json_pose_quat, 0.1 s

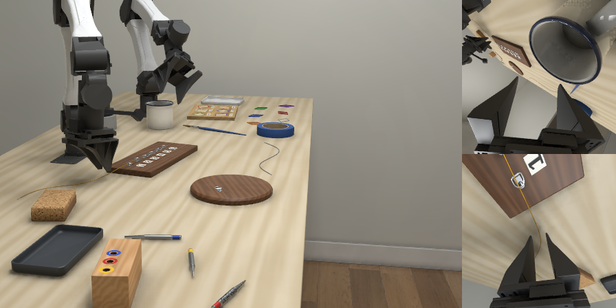R 213 -501 33, -4 -9 -100, 90 -44 1, 26. L 215 37 109, 33 -73 -60, 52 67 -52, 75. Camera 753 -1812 432, -18 95 -26, 98 19 1
{"right": {"position": [0.213, -0.501, 0.033], "rotation": [0.027, 0.848, 0.528, -0.038], "gripper": 0.026}, "left": {"position": [0.215, 0.037, 0.109], "rotation": [0.266, 0.190, 0.875, -0.357], "gripper": 0.075}}

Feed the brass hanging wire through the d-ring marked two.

{"right": {"position": [0.214, -0.502, 0.030], "rotation": [0.026, 0.849, 0.526, -0.038]}}
